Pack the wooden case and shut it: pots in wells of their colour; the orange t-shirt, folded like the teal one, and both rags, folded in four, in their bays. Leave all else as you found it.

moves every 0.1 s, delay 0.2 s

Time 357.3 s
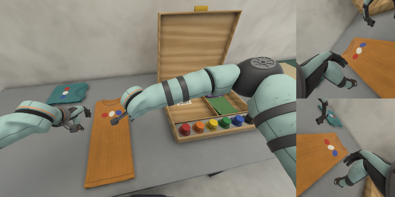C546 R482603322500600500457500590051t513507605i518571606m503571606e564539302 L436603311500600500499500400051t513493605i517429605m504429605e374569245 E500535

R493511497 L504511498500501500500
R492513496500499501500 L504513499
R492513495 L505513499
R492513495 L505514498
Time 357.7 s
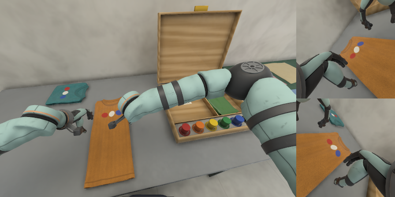C546 R479608321500600500457500590051t513507605i518571606m503571606e561541302 L437608311500600500498500400051t513493605i517429605m504429605e375572245 E500535

R492514495 L505514498499501501500
R493513496 L504513498
R496512497500499500500 L503511499
R499510498 L503510499
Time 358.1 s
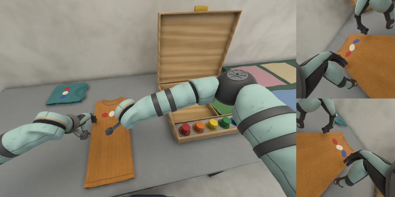C546 R475615319500600500457500590051t513507605i518571606m503571606e557547302 L439615311500600499497499400051t513493605i517429605m504429605e377577245 E500535

R500509498 L502509499
R501508499 L501508499
R501507499 L500507499
R501505499 L501505499
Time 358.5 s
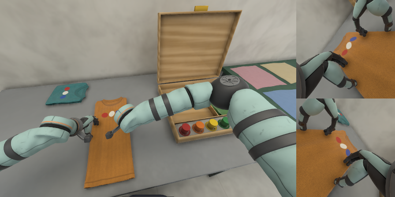C546 R474620318500600500456500590051t513507605i518571606m503571606e555551302 L439620311500600499497499400051t513493605i517429605m504429605e378581244 E500535

R501503499 L501503499
hold
hold
hold
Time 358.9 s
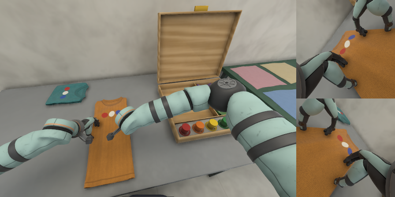C546 R474622318500600500456500590051t513507605i518571606m503571606e555553302 L439623311500600499497499400051t513493605i517429605m503429605e378583243 E500535

hold
R501500499 L501499499
L501500499
R501500499 L501501499
hold
R501500499
